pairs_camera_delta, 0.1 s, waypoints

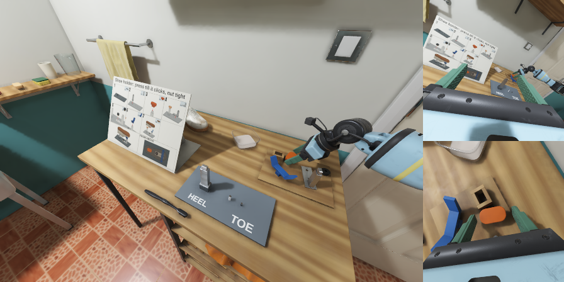R 328 61 603, -37 44 82, 69 -46 56, 78. L -360 34 232, 58 -46 67, 79 15 -59, 110. Base. Camera 467, 0 -77 -64

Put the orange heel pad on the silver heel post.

R: position x=-4 y=+4 z=+8 rotation rx=+0.0 ry=+0.0 rz=-0.1 grip=-40 | L: position x=+0 y=+0 z=+0 | base forward=+0 left=+0 turn_left=+0.0
